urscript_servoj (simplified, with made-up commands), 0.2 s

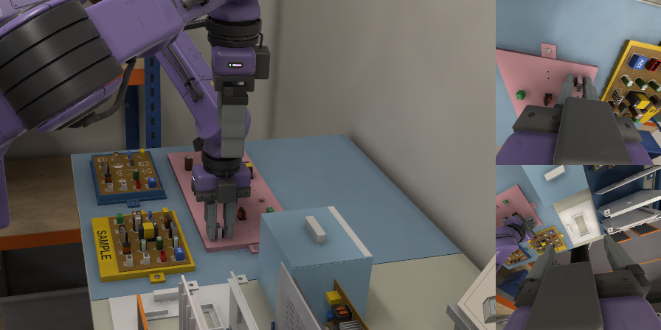R joints 154 54 49 114 90 112 -153, 413 -240 1115, 0 0 -100, -28 -96 0, 94. L joints 113 -3 45 84 -38 -60 -15, 483 -22 826, 0 0 -100, -100 10 0, 22. Torso joints 723. Base. Camera 106 -1045 1484, 35 83 -44, 93 -36 4
right: servoj([2.6929, 0.9505, 0.8520, 1.9960, 1.5631, 1.9490, -2.6692])
right: rq_move(0)
left: servoj([1.9715, -0.0474, 0.7785, 1.4719, -0.6690, -1.0463, -0.2640])
left: rq_move(196)
set_torso([0.723])
set_base([0.000, 0.000, 0.0000])

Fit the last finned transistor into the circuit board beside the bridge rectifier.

right: servoj([2.6921, 0.9500, 0.8518, 1.9950, 1.5631, 1.9487, -2.6699])
left: servoj([1.9679, -0.0496, 0.7771, 1.4671, -0.6695, -1.0454, -0.2659])
left: rq_move(233)
